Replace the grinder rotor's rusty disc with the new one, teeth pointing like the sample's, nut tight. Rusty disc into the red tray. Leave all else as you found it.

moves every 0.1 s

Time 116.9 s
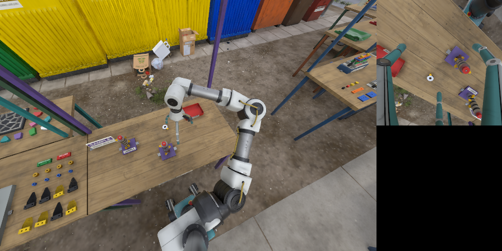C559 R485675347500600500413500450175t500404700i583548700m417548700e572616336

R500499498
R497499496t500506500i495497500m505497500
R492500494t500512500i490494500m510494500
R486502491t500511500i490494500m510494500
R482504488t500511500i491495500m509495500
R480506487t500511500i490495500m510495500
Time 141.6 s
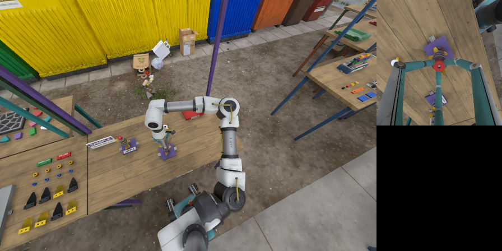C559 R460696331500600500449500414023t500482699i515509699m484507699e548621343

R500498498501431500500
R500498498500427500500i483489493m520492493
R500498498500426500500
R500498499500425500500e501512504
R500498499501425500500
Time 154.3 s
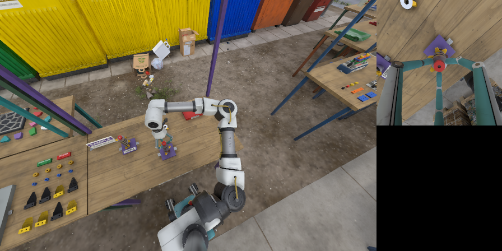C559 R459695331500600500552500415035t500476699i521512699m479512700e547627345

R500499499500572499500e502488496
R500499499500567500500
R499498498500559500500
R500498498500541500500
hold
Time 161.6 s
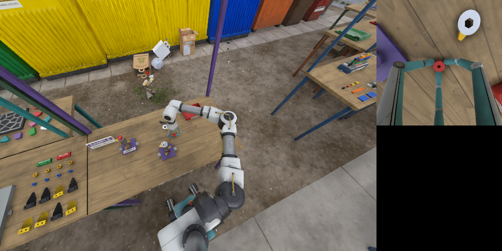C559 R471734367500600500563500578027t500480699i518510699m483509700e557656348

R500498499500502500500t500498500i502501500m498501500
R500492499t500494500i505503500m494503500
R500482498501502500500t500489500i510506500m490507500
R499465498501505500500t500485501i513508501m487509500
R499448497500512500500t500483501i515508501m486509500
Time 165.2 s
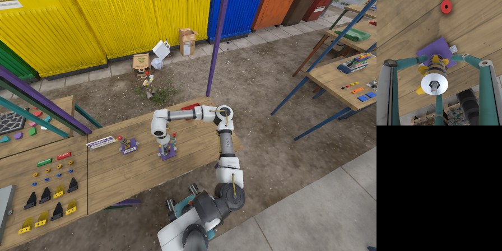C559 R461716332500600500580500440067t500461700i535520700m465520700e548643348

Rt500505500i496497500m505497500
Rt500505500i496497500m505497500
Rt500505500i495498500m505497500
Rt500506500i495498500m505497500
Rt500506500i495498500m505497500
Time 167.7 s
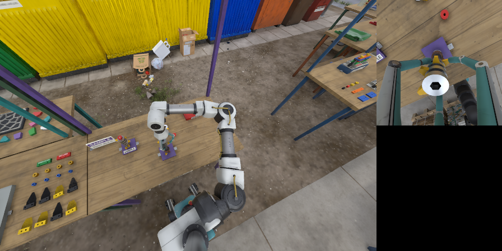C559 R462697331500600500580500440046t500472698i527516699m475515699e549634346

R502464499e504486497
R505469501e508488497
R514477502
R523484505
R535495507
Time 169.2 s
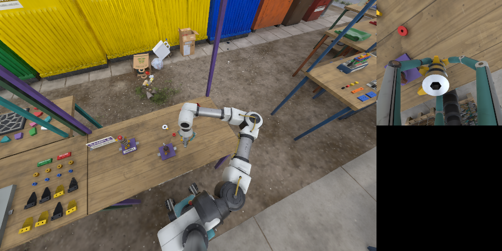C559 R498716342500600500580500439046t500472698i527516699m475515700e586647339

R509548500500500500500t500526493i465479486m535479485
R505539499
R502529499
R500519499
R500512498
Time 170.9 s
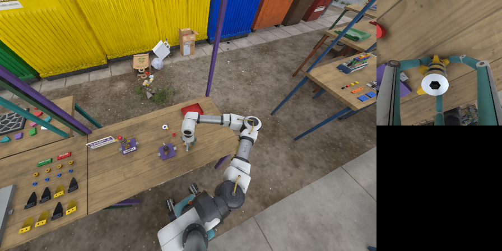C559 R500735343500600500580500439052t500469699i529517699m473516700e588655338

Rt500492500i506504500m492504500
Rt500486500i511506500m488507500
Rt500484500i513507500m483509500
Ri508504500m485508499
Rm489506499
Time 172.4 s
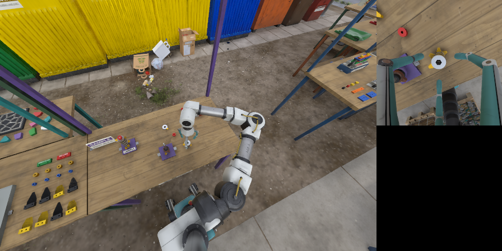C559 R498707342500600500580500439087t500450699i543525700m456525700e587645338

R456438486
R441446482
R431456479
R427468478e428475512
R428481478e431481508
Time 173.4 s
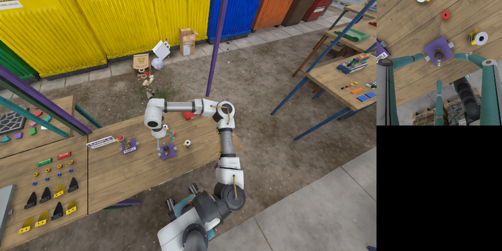C559 R460696332501600500580499439087t500450699i543525700m456525700e546632347

R499555498
R500555498
R500554498
R500547498
R500536499
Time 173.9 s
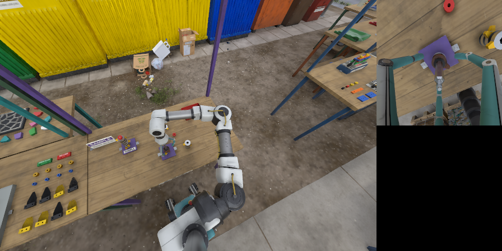C559 R459718331500600500580500440087t500450699i543525700m456525700e546643349

R500523498
hold
R499504498
hold
hold
hold
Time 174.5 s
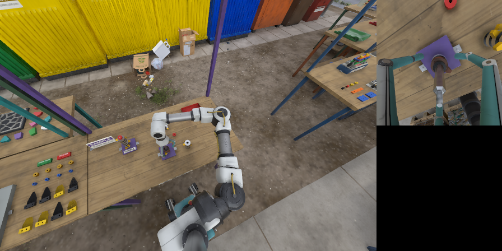C559 R459722331500600500580500439087t500450699i543525700m456525700e546647349

Rt500503500i497499500m502499500
Rt500505500i496498500m504498500
Rt500505500i496498500m504498500
Rt500505500i496497500m504497500
Rt500505500i496497500m504497500
Rt500505500i496497500m504497500
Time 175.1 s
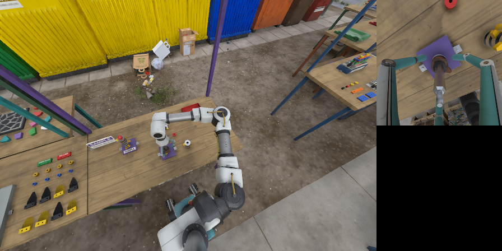C559 R459722331500600500580500440073t500458699i537521700m462522700e546647349

Rt500505500i495498500m505498500
Rt500505500i495498500m505498500
Rt500505500i495498500m505497500
Rt500505500i496497500m505497500
Rt500505500i496497500m505497500
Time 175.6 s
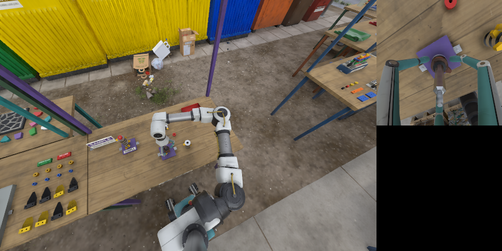C559 R459722331500600500580500440057t500466699i530518700m469518700e546647349

Rt500505500i496497500m505497500
Rt500505500i495497500m505497500
Rt500505500i495498500m505497500
Rt500505500i495498500m505497500
Rt500504500i495497500m505497500
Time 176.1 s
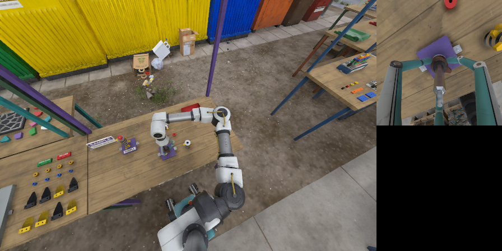C559 R459722331500600500580500439040t500474700i523514700m477513700e546647349

Rt500501500i498499499m503498499
Rt500508498i489493497m512493496
Rt500516495i479488493m521488492
Rt500521493i473485490m527485490
Rm526485490
hold
R500497498i474484490
R500491498
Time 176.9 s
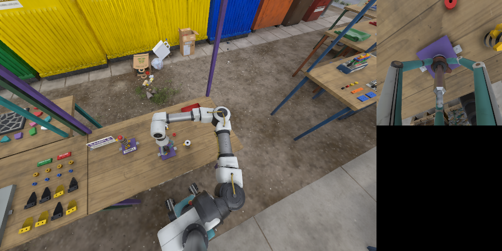C559 R459722331500600500580500439036t500476698i522513699m479513699e546647349

R500483499
R500469499e502483498
R500456498
R500446499
R500442498
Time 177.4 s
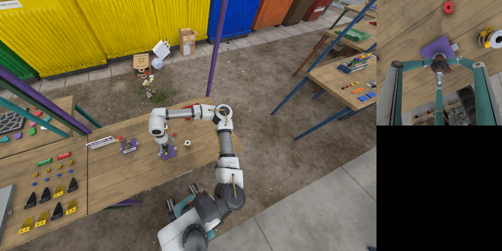C559 R460710331500600500580500439036t500476698i522513699m479513699e547640348

R500442498
R500446500
R503456506
R508469515
R517485532
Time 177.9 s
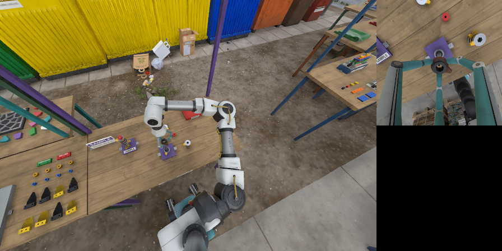C559 R461690333500600500580500440036t500477698i522513699m479513699e547631346

R526498548
R533509560
R536515566e535513499
R537519569
R537521570
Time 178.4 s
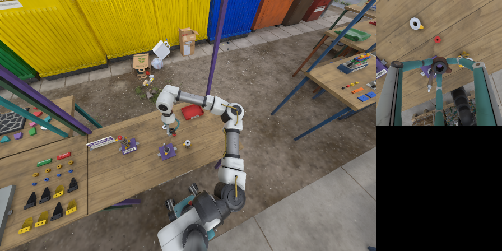C559 R472693356500600499580500440036t500477698i522513699m479513699e559636346

R538523570
R538524569
R538524569
R537525568
R537525568
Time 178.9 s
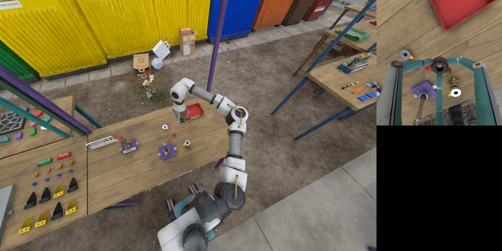C559 R487704385500600499580500440036t500477698i522513699m479513699e566642345

R537526568
R537526568
R536526567
R534524563
R531522556
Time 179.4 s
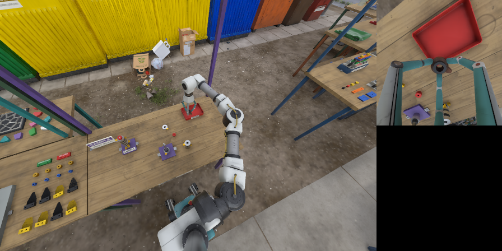C559 R502715413500600499580499440036t500477698i522513699m479513699e562647347

R524516543
R517511529
R508505515t500518495i473485489m526484490
hold
hold
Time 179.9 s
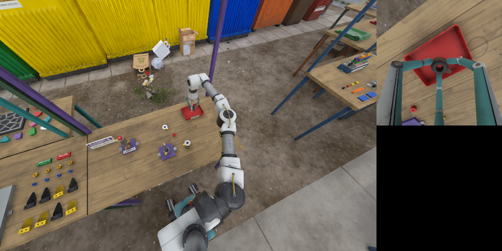C559 R509720426500600499580500440036t500476699i521513699m479512699e554650348

hold
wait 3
R500497497
hold
Ri474484490
hold
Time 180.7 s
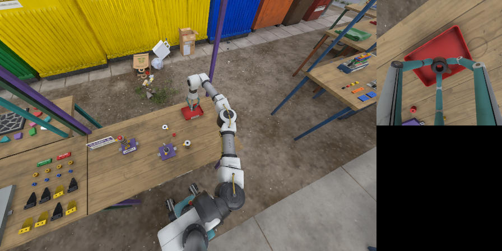C559 R509720426500600500580500440036t500476699i521513699m478512699e555650348

hold
R500504498
R500511498
R500522498m527486489
R500529498
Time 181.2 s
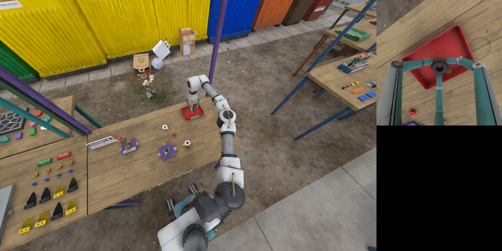C559 R509725426500600500580500440036t500476699i521513699m479512699e555652348

R499527498
R499522497
R499515497
R500510498
hold
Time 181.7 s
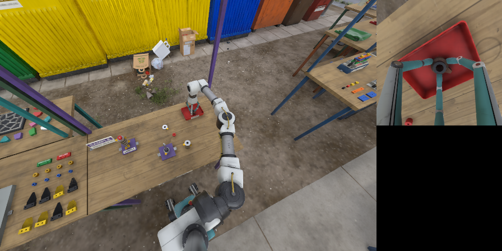C559 R509733426500600500580500439036t500476699i522513699m479513699e555656348

R500501498
hold
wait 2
R500498498500499500500t500509498i486492496m513492496
R500498498500498500500t500499500i500500501m500500501
R500496498500499500500i501500500m499501500
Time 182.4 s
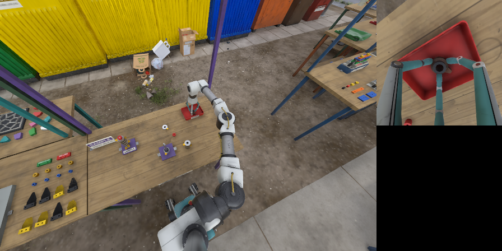C559 R509734426500600500580500440038t500475699i522513700m478513700e555657348

R500494498500501500500t500499500i501501500m499501500
R500491497t500499500i501501499m499501499
R500488497t500498500i502501500m498501500
R500489497t500495500i504502500m496502500
Rm496502500
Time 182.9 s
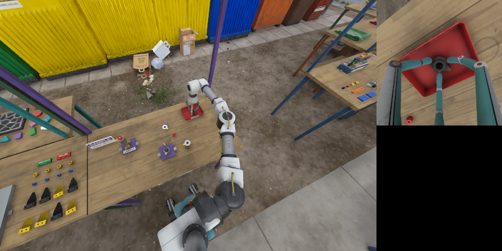C559 R509731426500600500580500439048t500470699i526516700m474515700e555655348

hold
Rt500498501
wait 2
Rt500506500i495497500m504497500
hold
Rt500506500i495497500m504497500
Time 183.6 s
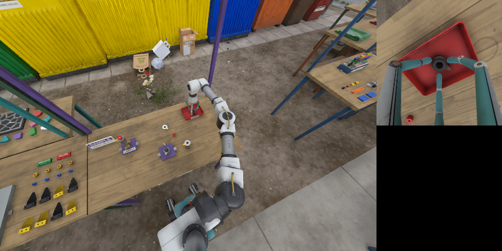C559 R509731426500600500580500440043t500472700i524514700m475514700e555655348

Rt500506500i495497500m505498500
Rt500506500i495497500m505498500
Rt500506500i495497500m505498500
Rt500506500i495497500m504497500
Rt500502500i499499500m504497500
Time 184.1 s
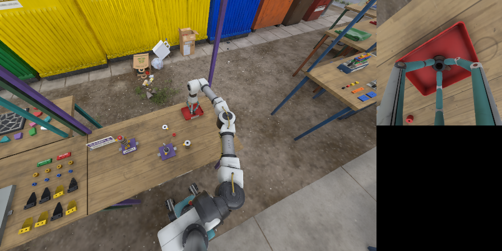C559 R509731426500600500580500440028t500481700i517511700m481511700e555655348

Rt500504498i495497498m504497498
R500498498t500509496i488493495m511494496
Rt500513495i484490493m515491494
Ri485490495
R500494498t500512497i486490495
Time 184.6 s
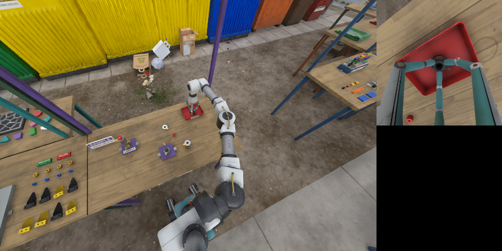C559 R509730426500600500580500440025t500482699i516510699m482511699e555655348

R500489498i485490495m515491495
R499481497i485490494
R497474496
R490471491
R478474482
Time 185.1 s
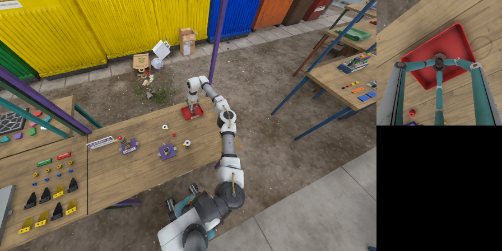C559 R508724425500600500580500439025t500482699i516510699m483511699e555652348

R463480472500499500500e497489499
R450486462500498500500
R442492456500497500500
R437496453500497500500
R436499452500497500500
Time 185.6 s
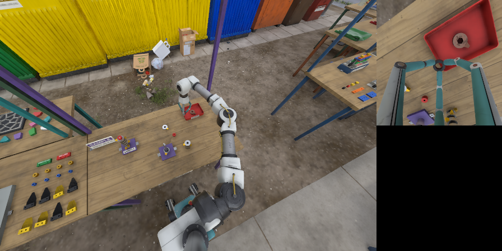C559 R489718411500600500581500442025t500482699i516510699m483511699e553648348

R435501451
R434502451499497500500
R434503451
R437503453499497500500
R443503456
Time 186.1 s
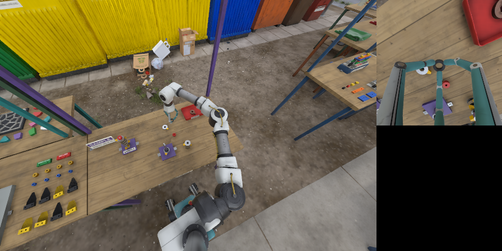C559 R461720390501600500584499445025t500482699i516510699m483511699e538648348

R454502464500498501500
R466501474
R479500483
R489499491i485489494m515490494
hold
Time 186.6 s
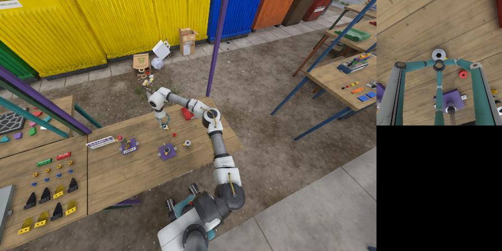C559 R450720382500600500584500446025t500482699i516510699m483511699e533649348

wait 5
R500499499
hold
hold
R501503502
R501508506500501500500
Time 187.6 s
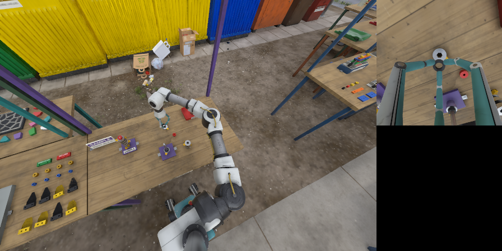C559 R450721382500600500584500446025t500482699i516509699m483510699e533649348

R502517509
R501523509
R501523506501501499500
R500518503
R500512500
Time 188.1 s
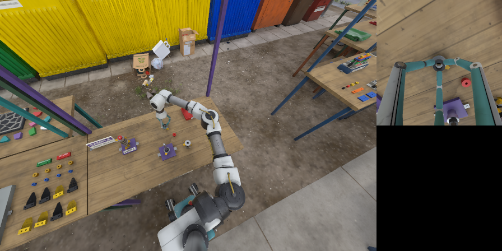C559 R450729386500600500584500445025t500482699i516509699m483510699e531653348

R500509499
hold
hold
R500499499
hold
hold
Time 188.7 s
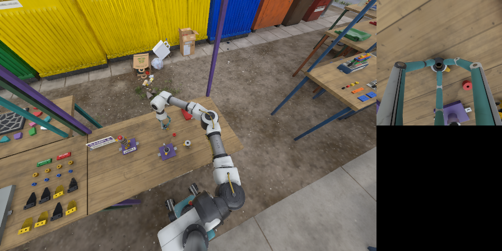C559 R450731386500600500583500445025t500482699i516509699m483510699e531654348

R500499499500499500500t500506499i492495498m507495498
R500499498500497500500t500499500i500500501m500500501
R500498498i501500500m499501500
Rt500499500i501501500m499501500
R499498498500500500500t500499499i502501499m498501499
R499499498500501500500t500497500
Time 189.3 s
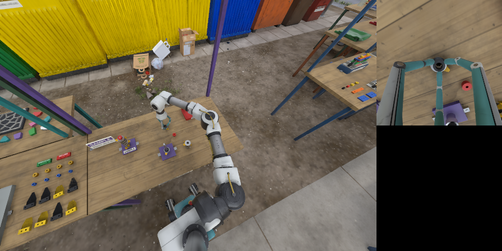C559 R450731386500600500585500447030t500479699i518511700m481512699e531654348

R499502498500502500500t500491500i507504500m493504500
R499506498500502500500t500488500i511506500m489506500
R500508498t500491500m492504500
R500508498m496502500
hold
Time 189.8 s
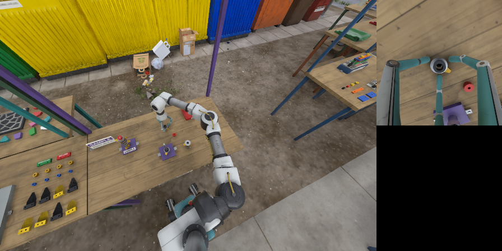C559 R450734386500600500584500445055t500466699i530517699m471517699e531655348

Rt500499500
hold
hold
Rt500503500i498499500m501499500
Rt500505500i496498500m503498500
hold
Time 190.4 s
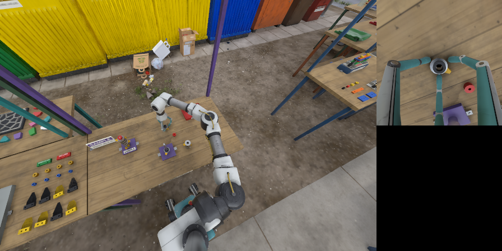C559 R450735385500600500584500445050t500470699i527516699m472516699e531656348

Rt500505500i496498500m503498500
R499499499t500505500i496498500m503498500
Rt500505500i496498500m503498500
Rt500499500i496498500m503498500
R500499498t500498500i496498500m503498500
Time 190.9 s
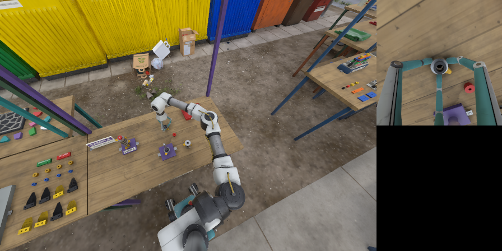C559 R450735386500600500584500445041t500473699i522513699m476514699e531656348

Rt500504499i496498499m504498499
Rt500514497i487492496m513493497
Rt500520494i477487491m523488492
Rt500521494i474485490m526485491
Rt500519494
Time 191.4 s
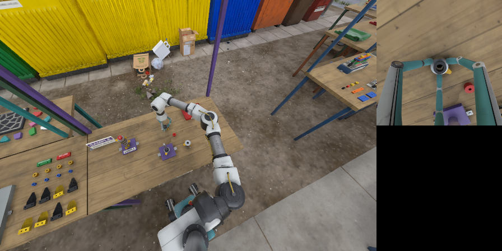C559 R450735385500600500584500445036t500477699i521512699m478513699e531656348

hold
hold
hold
hold
hold
hold
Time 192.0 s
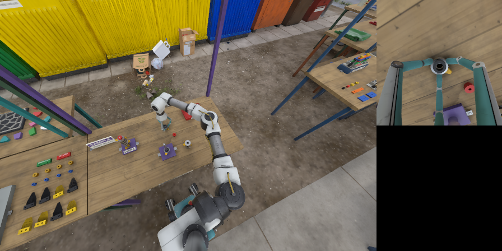C559 R450735385500600500584500445036t500477699i521512699m478513699e531656348

hold
hold
hold
R500497499
R500492499i474486490
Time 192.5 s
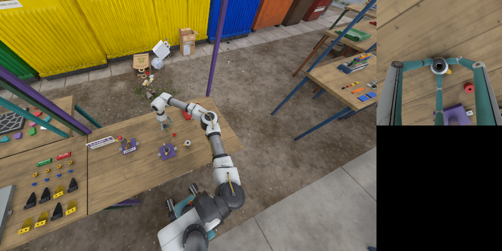C559 R450735385500600500584500445036t500477699i521512699m478513699e531656348

R500483497
R501468491500501500500
R502454482e509477500
R504442470500502500500e514471500
R506437459500502500500e519468499
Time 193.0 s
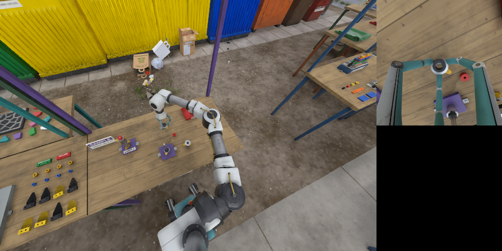C559 R451722381500600500583500444036t500477698i520513699m477513699e534649348

R508436451500502500500
R509438445500502500500i474486490m526486490
R510441441500502500500
R511445437499503499500
R512451433499503499500
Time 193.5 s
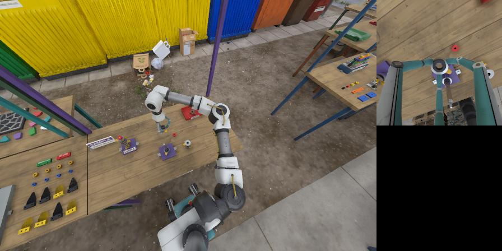C559 R454698360499600501581501442036t500477698i521513699m478514699e542637347

R512459430
R511473432499502500500
R511488439
R508500453e507497500
R505506468
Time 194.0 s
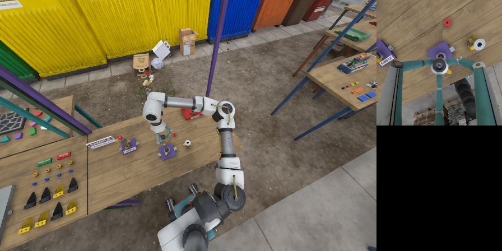C559 R459688335499600500580501440036t500477698i521513699m478514699e546632346

R502506481
hold
hold
hold
hold
R500502499500501500500
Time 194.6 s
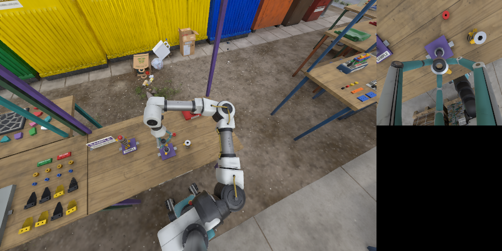C559 R459691331500600500580500440036t500477698i521513699m478514699e546632346

R499506499
R499511499
R499513498
R500513498t500518495i473487490m527486490
R500511499
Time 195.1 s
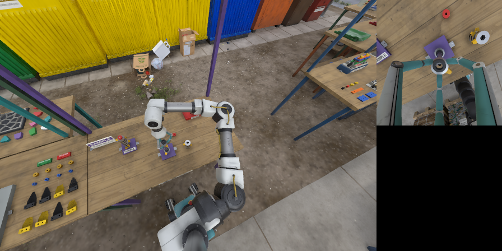C559 R459695331500600499579500439036t500477698i520513699m478514699e546634347

R500507502
R500503504
R500500504
R500499501
R499498498
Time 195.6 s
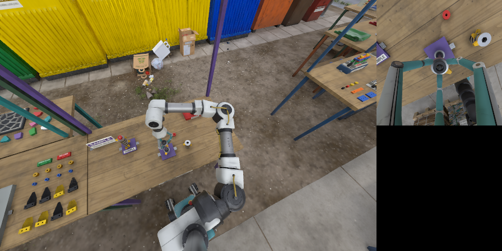C559 R459697332500600499579500439036t500477698i520513699m478514699e546635347

R499499496
R499503495
R500508496
R500513497
R500517499
